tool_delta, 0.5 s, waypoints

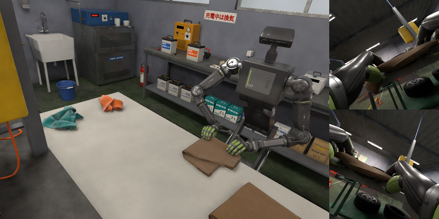R 328 740 1013, -44 36 -82, -26 -93 -27, 6, tips 15 41 122, 16 63 125, 3 62 125, -13 61 122, -28 58 110. L 424 739 915, -80 36 -49, 26 93 26, 4, tips 17 -42 123, 21 -62 126, 4 -60 126, -13 -57 123, -28 -56 109. Base. Camera 1549, 4 47 88, 100 -8 0

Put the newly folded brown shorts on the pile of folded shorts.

R500514498505500501494t506536478i504476490m502488495r501494498l500501500 L500485498496500499496t503473487i499519493m501510496r501504499l500500500 B500500500
